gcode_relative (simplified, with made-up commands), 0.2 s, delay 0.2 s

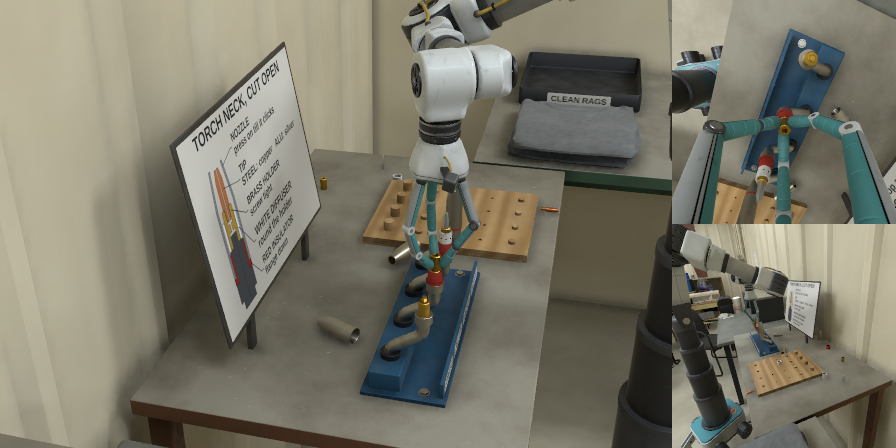R 423 -49 166, -1 0 -100, 78 -62 0, 11, tips 0 -11 199, 10 6 199, -11 6 199. Base. Camera 831 1052 869, -20 -86 -48, -97 24 -2

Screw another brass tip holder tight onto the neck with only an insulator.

G91 G1 X-0.2 Y0.5 Z0.1 A0.2 B0.2 C25.2 S15.7
M100 (thumb) 0.0 -1.8 0.2
M100 (index) 0.1 0.2 0.2
M100 (middle) -0.7 1.0 0.3
